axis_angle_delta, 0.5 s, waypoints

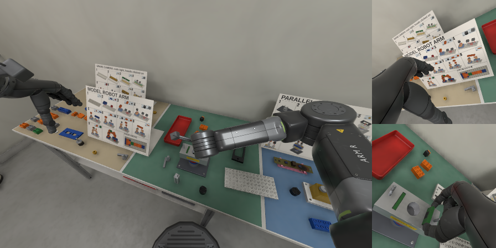R 401 -73 970, 1 -1 -100, 94 -35 1, 21, tips 16 22 124, 15 71 125, 7 45 63, -10 43 56, -22 42 51. L 371 361 1210, 0 0 -100, -100 0 0, 96, tips 15 12 123, 21 -106 124, 4 -106 125, -13 -107 122, -28 -104 102. Base. Head 0 45. Camera 73 2 1470, 71 0 -71, 0 -100 0

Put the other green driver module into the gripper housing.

right position: 0.0 0.0 -0.6; gripper: 0.7; thumb: 0.1 1.4 -0.3; index: 0.2 -1.5 -0.3; middle: 0.0 0.0 0.0; ring: 0.0 -0.1 0.0; little: 0.0 0.0 0.0
left position: 0.0 0.0 0.0; rotation: 0.31 0.91 0.29 0.2
base: 0.0 0.0 0.0
head: -0.1 0.0
